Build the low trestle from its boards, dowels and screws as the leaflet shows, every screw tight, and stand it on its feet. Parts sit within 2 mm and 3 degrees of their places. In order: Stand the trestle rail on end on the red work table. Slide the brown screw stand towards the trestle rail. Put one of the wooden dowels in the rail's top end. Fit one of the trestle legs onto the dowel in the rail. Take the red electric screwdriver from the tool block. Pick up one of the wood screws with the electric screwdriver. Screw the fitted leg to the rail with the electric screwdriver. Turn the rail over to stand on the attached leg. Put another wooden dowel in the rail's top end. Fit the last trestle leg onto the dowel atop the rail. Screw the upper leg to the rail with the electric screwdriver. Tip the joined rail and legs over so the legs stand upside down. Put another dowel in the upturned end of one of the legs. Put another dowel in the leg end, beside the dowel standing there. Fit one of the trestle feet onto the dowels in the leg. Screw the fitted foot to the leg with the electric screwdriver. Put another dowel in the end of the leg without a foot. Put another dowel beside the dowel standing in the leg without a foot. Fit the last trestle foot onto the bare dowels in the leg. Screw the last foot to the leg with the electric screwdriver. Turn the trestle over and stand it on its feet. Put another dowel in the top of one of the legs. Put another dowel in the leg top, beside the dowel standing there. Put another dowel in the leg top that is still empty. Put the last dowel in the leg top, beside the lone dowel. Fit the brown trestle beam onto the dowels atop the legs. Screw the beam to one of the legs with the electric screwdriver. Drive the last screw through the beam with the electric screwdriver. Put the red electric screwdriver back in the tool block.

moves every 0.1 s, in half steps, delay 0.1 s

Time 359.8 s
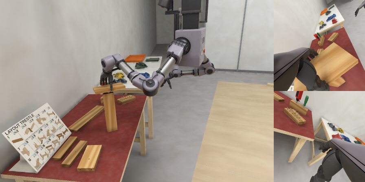C520 R563667734500600500423500564096t515488623i526605624m505606625r484606622l460602603e657611688 L439607575502600495535495407094t515495626i527386618m505386621r483387618l460395602e509591519

L500508500i500519505r500511503
L498510501i500519505r500511503
L498508501i500519505r500511503
L500506500i500519505r500511503
Li500519505r500511503
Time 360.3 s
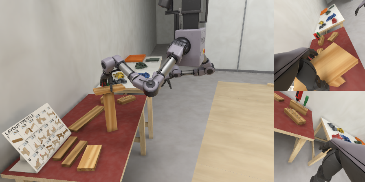C520 R563667734500600500423500564096t515488623i526605624m505606625r484606622l460602603e657611687 L439609576502600495535495407094t515495625i527386618m505386621r483387618l460395602e510592519

Li500519505r500511503
Li500519505r500511503
Li500519505r500511503
L500504500i500519505r500511503
L500510500i500519505r500511503
L500512500i500519505r500511503
L502514499i500519505r500511503
